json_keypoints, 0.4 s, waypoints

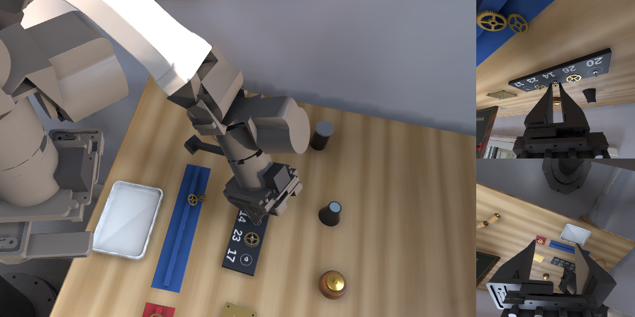R 324 -65 223, 3 1 -100, -6 100 1, 75. L 602 43 25, 43 -37 -83, 63 78 -2, 13. Camera 510 -250 633, 9 55 -83, 100 -3 9
{"right": {"points": [320.9, -66.9, 343.1, 326.8, -112.8, 222.6, 321.4, -17.9, 223.7]}, "left": {"points": [551.1, 87.2, 124.6, 612.7, 56.2, 25.0, 592.0, 30.4, 25.7]}}

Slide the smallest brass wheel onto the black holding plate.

{"left": {"points": [550.9, 87.2, 121.1, 612.2, 55.5, 21.6, 592.6, 31.1, 22.3]}}
